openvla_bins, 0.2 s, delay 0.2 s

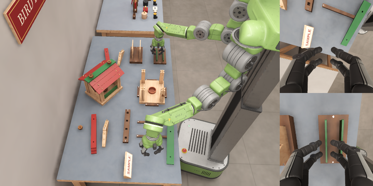R 137 -327 1791, -1 51 86, 100 2 -1, 22, tips 18 -19 147, 18 19 146, -18 19 146, -18 -19 147. L 54 283 1123, -1 63 78, 97 -18 17, 23, tips 19 19 146, 18 -19 146, -18 -19 146, -18 19 146. Base. Camera 1254, 1 -62 -78

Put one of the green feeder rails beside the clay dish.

128 132 135 128 128 128 44 128 128 128 128 128 128 128 128 128 128 128 128 128 128 128 128 128 128 45 128 128 128 128 128 128 128 128 128 128 128 128 128 128 128
